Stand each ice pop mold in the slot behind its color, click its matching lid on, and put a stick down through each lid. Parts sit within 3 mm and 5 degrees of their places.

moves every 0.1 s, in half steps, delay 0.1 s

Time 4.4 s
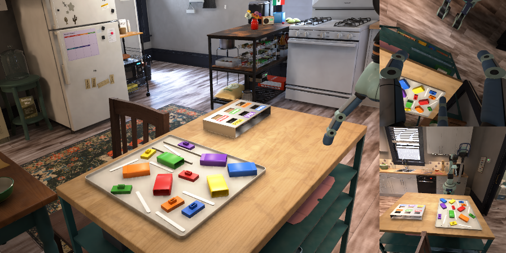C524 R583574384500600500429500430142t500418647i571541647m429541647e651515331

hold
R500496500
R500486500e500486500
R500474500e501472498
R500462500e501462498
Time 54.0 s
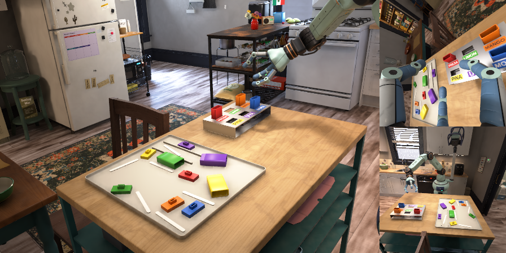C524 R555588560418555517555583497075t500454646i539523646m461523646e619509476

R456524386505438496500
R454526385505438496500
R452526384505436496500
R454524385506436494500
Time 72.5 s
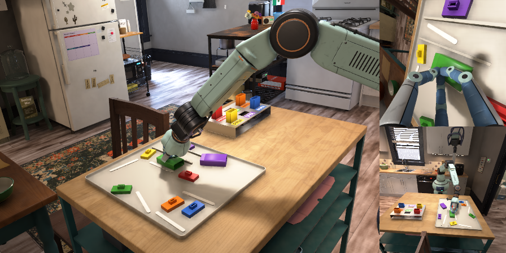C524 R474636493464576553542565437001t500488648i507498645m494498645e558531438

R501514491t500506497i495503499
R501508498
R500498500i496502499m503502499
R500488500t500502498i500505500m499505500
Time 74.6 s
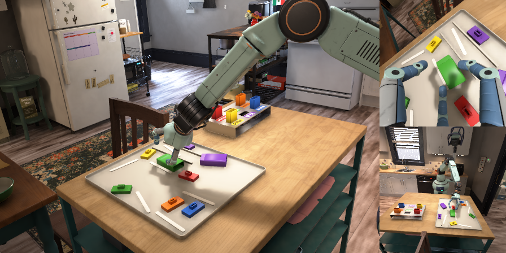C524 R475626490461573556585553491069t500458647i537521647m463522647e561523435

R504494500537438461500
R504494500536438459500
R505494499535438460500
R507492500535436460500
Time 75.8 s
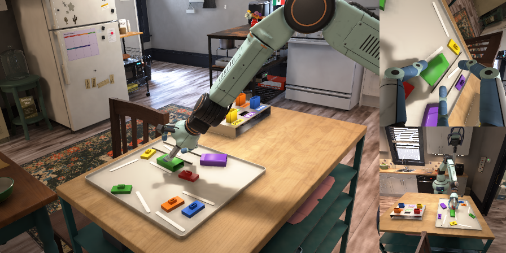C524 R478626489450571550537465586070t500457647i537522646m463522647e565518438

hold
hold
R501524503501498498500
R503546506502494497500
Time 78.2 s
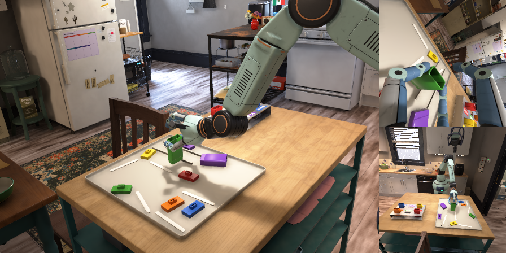C524 R480612488433537564545453576055t500463647i528516646m467519647e566516435

hold
R499498502
hold
hold
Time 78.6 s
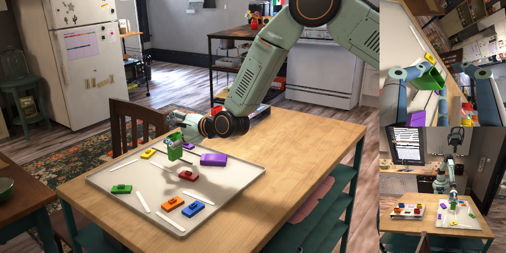C524 R480610489432534564546452575055t500463647i528516646m467519647e567515435

hold
R516480528501504498500t500506498i496498498m506495498
R531460558500508496500t500507498i494497498m508494498
R541456580498512492500t500508498i493497498m509494498
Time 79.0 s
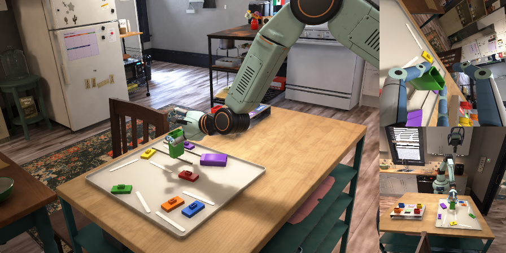C524 R482607493433535566547451573053t500464646i526515646m467519647e568514436

R546464592495516488500m508493498
R549468598492516486500m507492498
R549470598490512485500
R550472601490510485500
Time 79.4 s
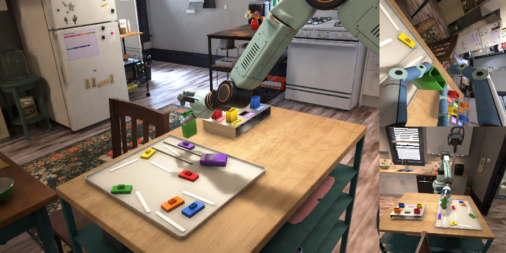C524 R493600513444543571550450571048t500465646i521513644m469520646e576508441

R551474599487508487500
R551474599486506489500
R552472600486504492500
R551472602486500496500m506490498
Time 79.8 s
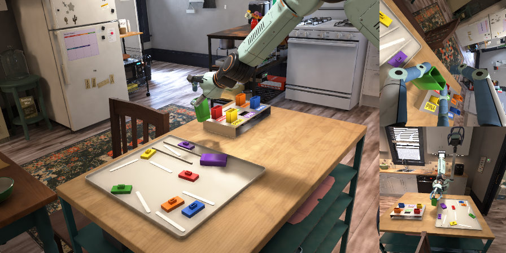C524 R504595534452555569549452573048t500465646i521513644m469520646e584505449

R548474596487496499500
R537482571493496500500
R522490538497498501500
R514494524497498501500
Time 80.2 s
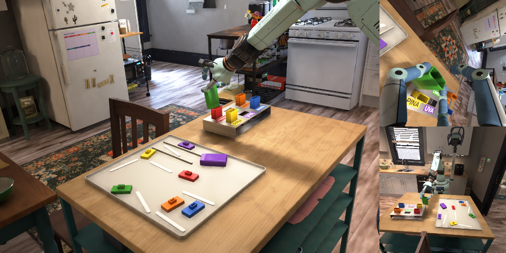C524 R513590552451560563548458577048t500465646i521513644m468519647e591506457

R514494524
R513494526499498502500
R513494526
R513494526498498503500
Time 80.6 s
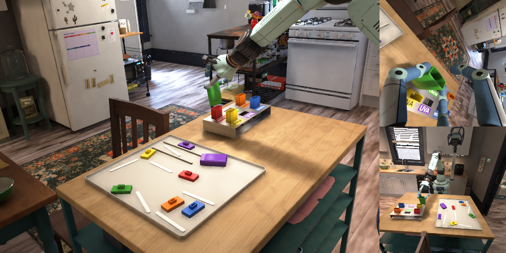C524 R515589557450561561547459579048t500465646i521513644m468519647e593507460

R517492531498496503500
R532486560499492506500
R546484587501490510500
R554494601503488511500
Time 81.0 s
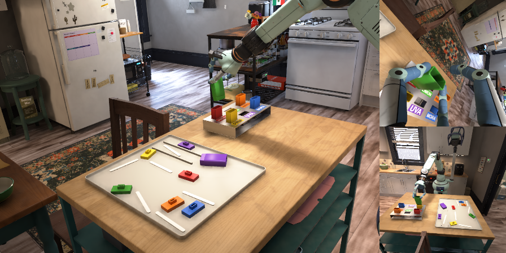C524 R521586567445560558545462581049t500465646i521513644m468519647e596509465

R552514600503488511500
R542546583501488510500
R532570563498490508500
R521574540497494505500
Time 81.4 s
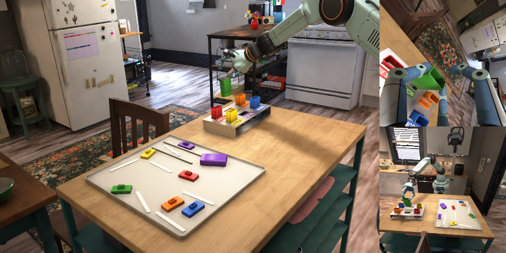C524 R531593587436555553540465585049t500465646i521513644m468519647e602521479

R509558519499496502500
R505538508
R502518504
hold
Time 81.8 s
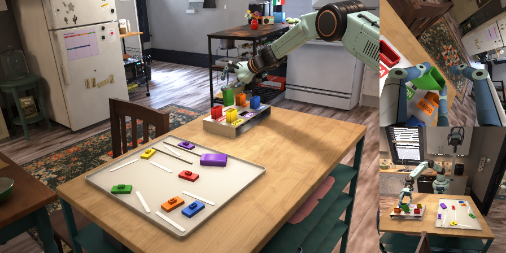C524 R533604591434555551538466586049t500465646i521513644m468519647e603533486

R500502500
hold
hold
R497510501497500498500
R499520502495500497500
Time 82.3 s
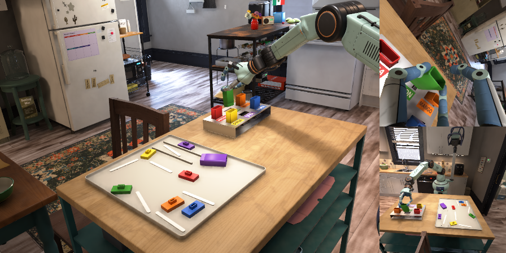C524 R533604591434555551538466586049t500465646i521513644m468519647e603533486

R499520502495500497500
R500514500
R500512500
R500512500
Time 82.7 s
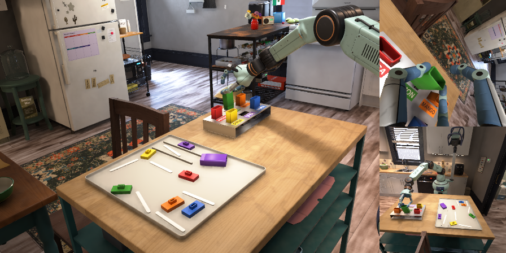C524 R533608591435558549538468587049t500465646i521513644m468519647e602536487

R500510500
R501508498
R501504498
R501502498
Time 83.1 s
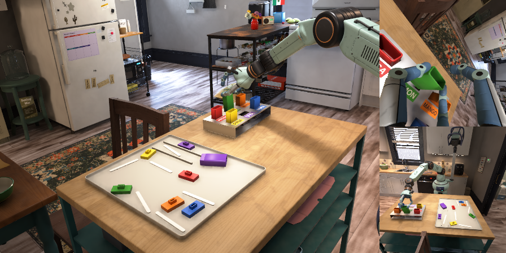C524 R533610591435558549538468587049t500465646i521513644m468519647e602537487

R500502500
R500502500
hold
hold
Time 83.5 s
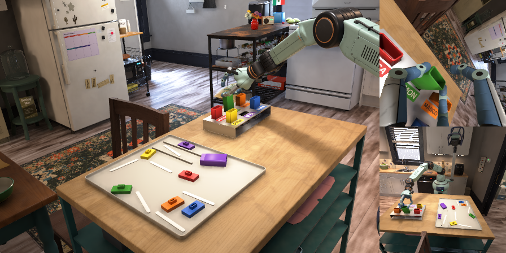C524 R533611591435558549538468587049t500465646i521513644m468519647e602537488

R501502494
R502502489500498500500
R500506493
R498508499
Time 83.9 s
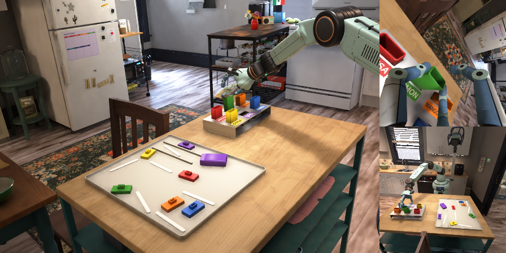C524 R533611590435558549537468587049t500465646i521513644m468519647e602536487

R499508506
R499504513
R501506510504500500500
R500508500506500501500
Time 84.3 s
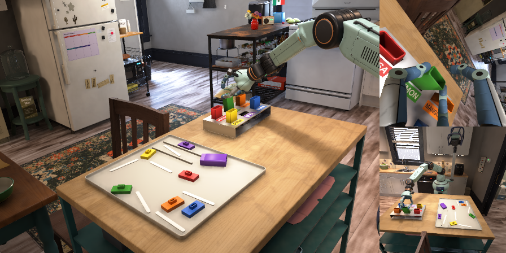C524 R533612591435558549537468587049t500465646i521513644m468519647e602539488

R500510493511500504500
R503512488515500506500
R507516481521500508500
R509516477525500508500
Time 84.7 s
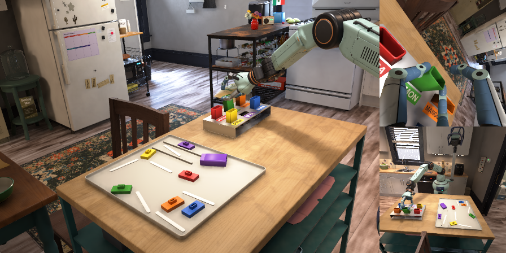C524 R533614590433552553538463585049t500465646i521513644m467519647e602538488

R507518483519502507500
R505518491510502503500
R502518497504500500500
R501514498t500505499m505494499
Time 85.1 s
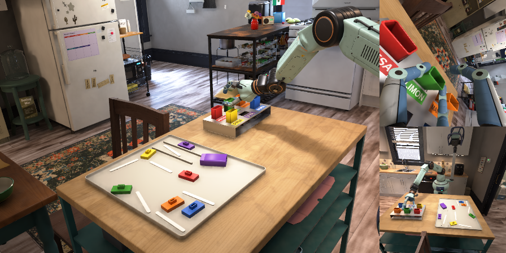C524 R534618587431542560540454579049t500465646i521513644m467519647e602537487

Rt500501500m501497500
Rt500498500i501501500m498500500
Rt500496500i503502500m496500500
Rt500495500i505503500m495501500
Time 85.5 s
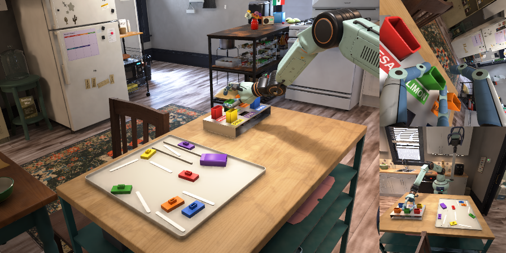C524 R534619586431541560540453579050t500464646i521513644m467520647e601538487

Rt500492500i513507501m493503499
Rt500496500i513507502m497502500
Rm500501500
Ri506503501
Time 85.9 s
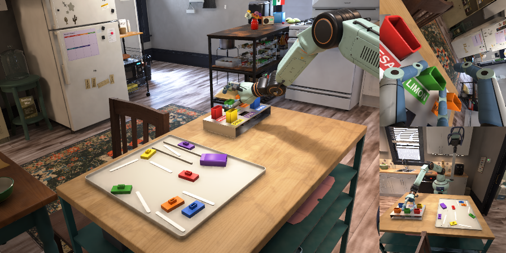C524 R534620586431541560540453579066t500457646i531518645m461522647e601538487

Rm501499500
hold
hold
R502464489504496498500t500497501i504502501m498501500
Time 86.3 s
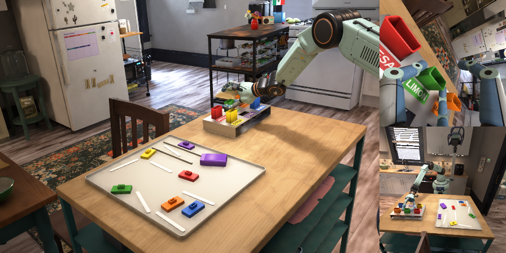C524 R534620586431541560540453579070t500457646i536521646m462522647e601538487

R504428474510488494500
R503414451522468483500t500497500i503501500
R499422430533448471500
R494452420538436467500
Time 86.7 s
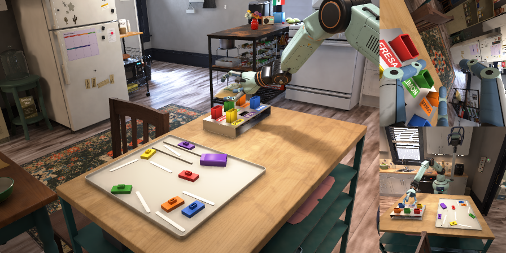C524 R535605579426541553522441577075t500454647i540523647m461522647e604527483

R490480415536430466500
R488502418535428467500
R487512423536428470500
R488518430536428470500
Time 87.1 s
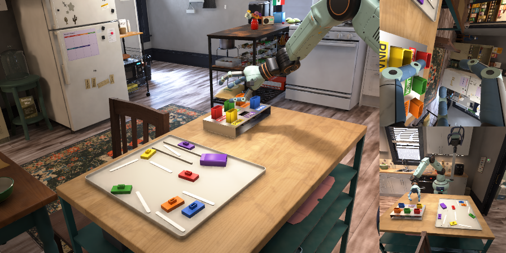C524 R532602560417549525471422555076t500454646i540523647m461522647e607519479

R487518435535426472500
R488520437532424473500
R487518439532426473500
R487516439534426474500
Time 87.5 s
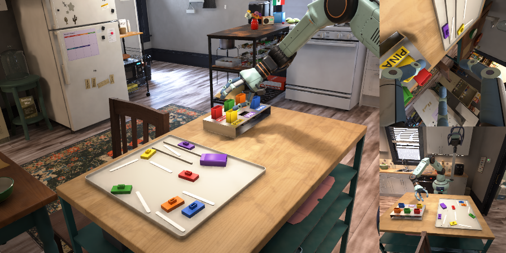C524 R530606545423563495437423508076t500454646i540523647m461522647e605520480

R487516439531424474500
R486516441530426473500
R485516442528424472500
R484514440526424471500
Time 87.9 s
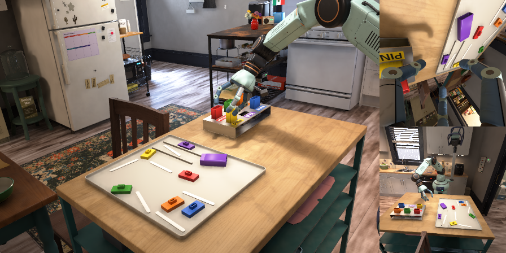C524 R528609531446580475434441453076t500454646i540523647m461522647e599522478

R484516437524426470500
R485516435521426468500
R483518434519426467500
R482520432518426466500
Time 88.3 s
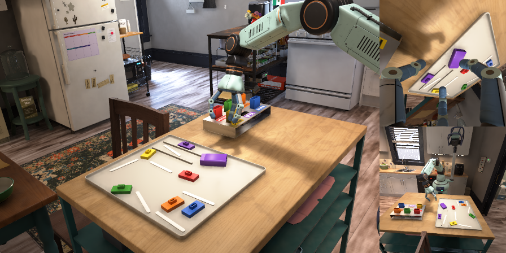C524 R526613518482594469463465414076t500454646i540523647m461522647e588525473

R482524424515426462500
R482530420512428460500
R480536419512430460500
R484546433508446467500
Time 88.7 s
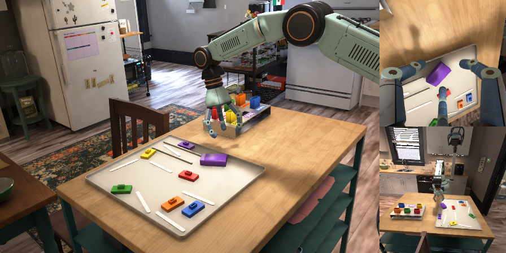C524 R523619502523595481508479402076t500454646i540523647m461523647e573530463

R490546450503466476500
R496534472501482487500
R498516487500492496500
R500508493499496497500
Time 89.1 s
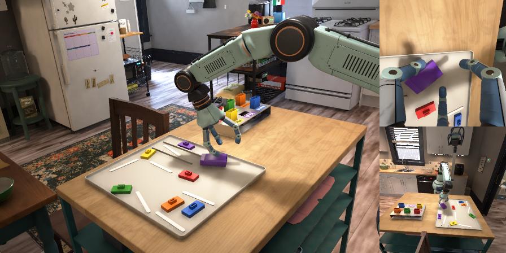C524 R521627492541591492527479406076t500454646i540523647m461523647e564537455

hold
R500500500500500500500
hold
R500504500
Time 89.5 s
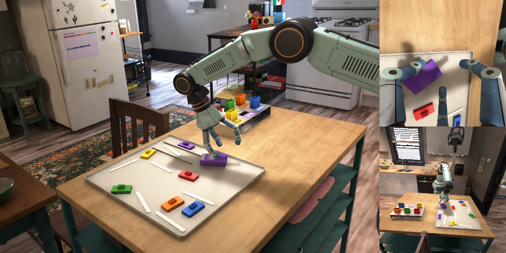C524 R521627492542591492528479406076t500454646i540523647m461523647e563538454

R503524499
R507542500
R507548500
R503542499501500503500
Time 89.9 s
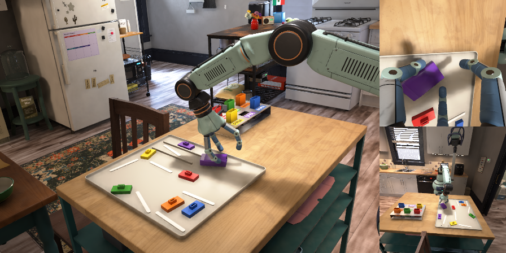C524 R522634492542591492528479406076t500454646i540523647m461523647e563540455

R500526500
hold
hold
Rt500506500i495497500m505497500
Rt500512500i489494500m511494500
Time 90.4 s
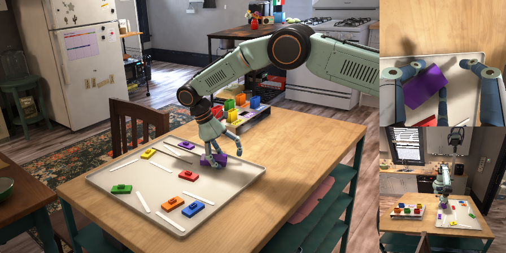C524 R522638492541591492528479406076t500454646i540523647m461523647e562542456

Rt500512500
Rt500502499i497499499m503498499
Rt500500499i499500499m502498499
hold
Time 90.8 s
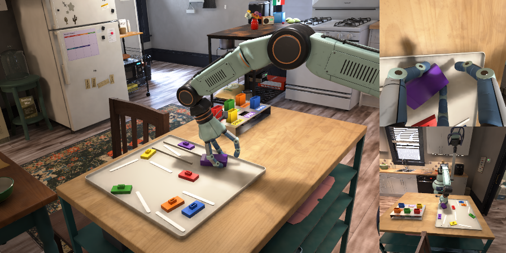C524 R522638492541591492528479406057t500463647i531518646m468520647e562542455

R500498500t500504500i498499500m503497499
R500484500
R500466500
R500446500
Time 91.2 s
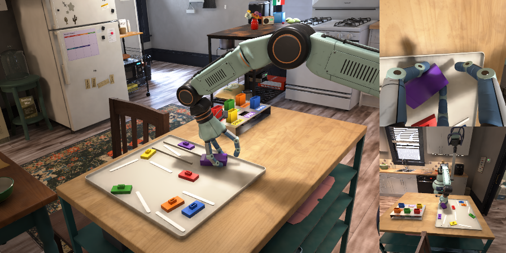C524 R522637492541591492528479406057t500462646i530518646m468519646e562541455

R500432500
R500420500
R500420500
R500436500
